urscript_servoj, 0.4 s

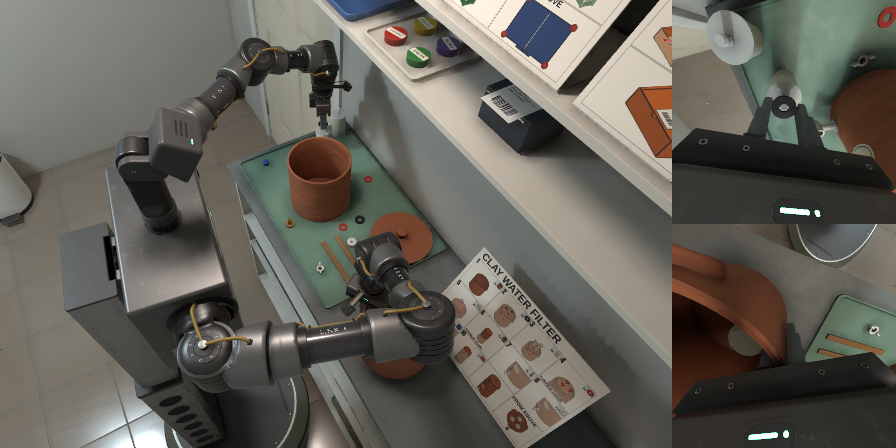R joints 96 18 -112 114 -69 -2 144, 444 -130 135, -2 1 -100, -64 77 2, 8. L joints 96 44 -128 48 -67 25 -100, 585 577 143, 0 0 -100, -30 -95 0, 33. Torso joints 854. Base. Camera 152 -627 1317, 22 54 -81, 93 -36 1
servoj([1.6696, 0.3211, -1.9506, 1.9865, -1.1990, -0.0387, 2.5168]) # right
rq_move(235) # right
servoj([1.6786, 0.7728, -2.2267, 0.8375, -1.1666, 0.4371, -1.7503]) # left
rq_move(179) # left
set_torso([0.854])
set_base([0.000, 0.000, 0.0000])

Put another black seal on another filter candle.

servoj([1.6812, 0.3122, -1.9471, 2.0010, -1.2108, -0.0384, 2.5402]) # right
rq_move(255) # right
servoj([1.6652, 0.7775, -2.2215, 0.8401, -1.1536, 0.4312, -1.7469]) # left
rq_move(188) # left
